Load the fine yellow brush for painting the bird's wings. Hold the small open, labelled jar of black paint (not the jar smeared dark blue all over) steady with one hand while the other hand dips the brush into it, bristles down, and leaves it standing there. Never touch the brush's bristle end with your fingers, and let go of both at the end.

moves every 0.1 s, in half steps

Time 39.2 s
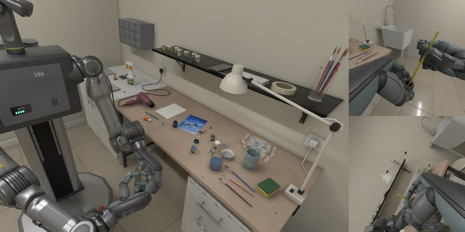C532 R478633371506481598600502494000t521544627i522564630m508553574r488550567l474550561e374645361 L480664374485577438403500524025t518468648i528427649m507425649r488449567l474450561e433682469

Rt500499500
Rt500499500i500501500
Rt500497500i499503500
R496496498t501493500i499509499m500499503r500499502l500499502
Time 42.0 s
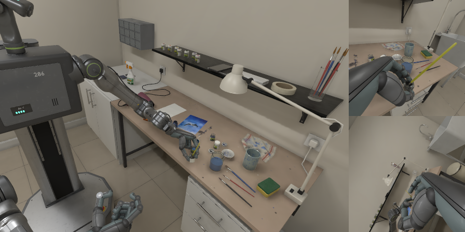C532 R466630347506481598600502494031t519522630i519590631m508552588r488548578l474547571e367639345 L533678438530576443411500453025t518468648i528427649m507425649r488449567l474450561e459663530

L517592527
L507578515
L501556504
L498538501502498499500
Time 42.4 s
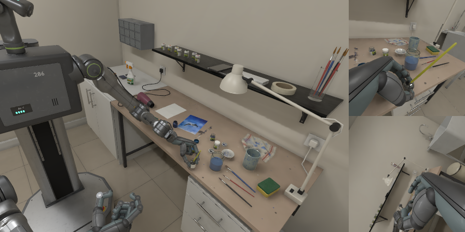C532 R466630347506481598600502494031t519522630i519590631m508552588r488548578l474547571e367639345 L535690440532576444413499450025t518468648i528427649m507425649r488449567l474450561e451668530

L497520500
L496510501
hold
hold
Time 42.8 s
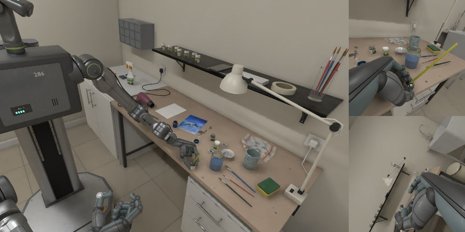C532 R466630347506481598600502494031t519522630i519590631m508552588r488548578l474547571e367639345 L535692440532577444413500450025t518468648i528426649m507425649r488449567l474450561e449670529

hold
Lt501486497m500507498
L499500498t500490498i499504499m500503499r500500501l500500501
Lt500500499i500493500m500494500r500501502l501502504
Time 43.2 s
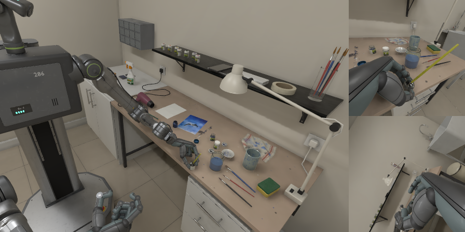C532 R466630347506481598600502494031t519522630i519590631m508552588r488548578l474547571e367639345 L535692440532577444413500450026t518468648i528426649m507424649r488450568l474451561e449670529

Lt499510500i500487500m500485500r500501506l501503508
Lt499513500i500486500m500484500r500502509l500502505
L498494501i500488500
L492480509r500501505l500500502
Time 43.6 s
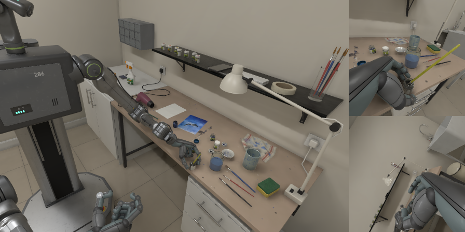C532 R466630347506481598600502494031t519522630i519590631m508552588r488548578l474547571e367639345 L535692440532577444413500450054t517480648i528410649m507408649r488452577l474453568e449670528

L485460520
L478434533l501500502
L474410541l501500502
L473394542
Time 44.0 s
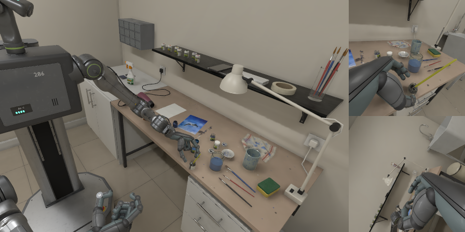C532 R466630347506481598600502494031t519522630i519590631m508552588r488548578l474547571e367639345 L532682445533576444414500450056t517482648i528408649m507407649r488452578l475453570e453664535

L474390538
L480402529
L485422520
L490452513
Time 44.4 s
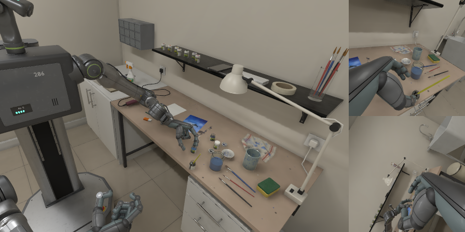C532 R466630347506481598600502494031t519522630i519590631m508552588r488548578l474547571e367639344 L529669450533577444414500450056t517482648i528408649m507407649r488452578l475453571e462651545

hold
hold
L497494500
hold
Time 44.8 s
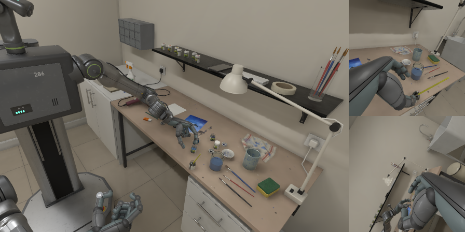C532 R466630347506481598600502494031t519522630i519590631m508552588r488548578l474547571e367639344 L529666451532577444413500450056t517482648i528408649m507407649r488452578l475453571e464647547

L497496500
hold
hold
hold
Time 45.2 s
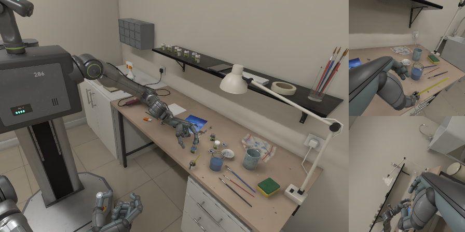C532 R466630347506481598600502494031t519522630i519590631m508552588r488548578l474547571e367639344 L529666451532577444413500450056t517482648i528408649m507407649r488452578l475453571e464647547

hold
hold
hold
hold
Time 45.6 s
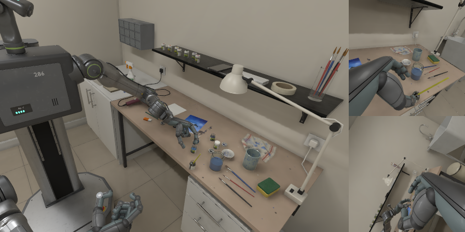C532 R466630347506481598600502494031t519522630i519590631m508552588r488548578l474547571e367639344 L529666451532577444413500450056t517482648i528408649m507407649r488452578l475453571e464647547

hold
hold
hold
hold
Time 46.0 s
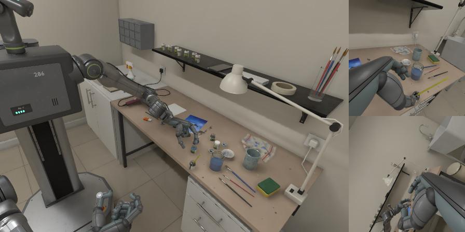C532 R466630347506481598600502494031t519522630i519590631m508552588r488548578l474547571e367639344 L529666451532577444413500450056t517482648i528408649m507407649r488452578l475453571e464647547

hold
hold
hold
hold
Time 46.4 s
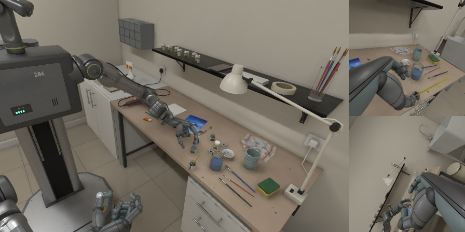C532 R466630347506481598600502494031t519522630i519590631m508552588r488548578l474547571e367639344 L529666451532577444413500450056t517482648i528408649m507407649r488452578l475453571e464647547

done
